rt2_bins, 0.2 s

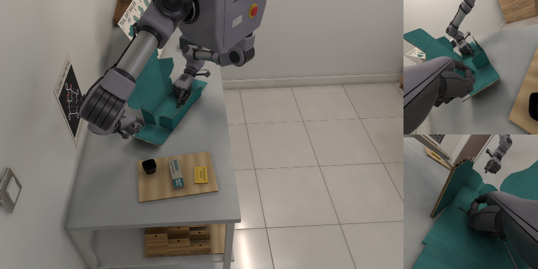R 262 -50 -19, -8 40 -91, -18 90 41, 0, tips 33 82 90, 27 114 119, 5 40 64, -11 38 59, -27 37 54. L 179 328 111, 4 -13 -99, -26 95 -14, 0, tips 32 -78 95, 26 -110 122, 5 -40 64, -11 -37 59, -27 -36 54. Base. Camera -653 885 1110, 45 -53 -72, -77 -64 -2

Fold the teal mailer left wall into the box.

0 128 128 128 128 128 128 255 128 127 129 128 128 128 128 128 128 128 128 128 128 128 128 124 137 124 132 131 132 255 128 128 128 128 128 128 128 128 128 128 128 128 128 128 128 128 128 128
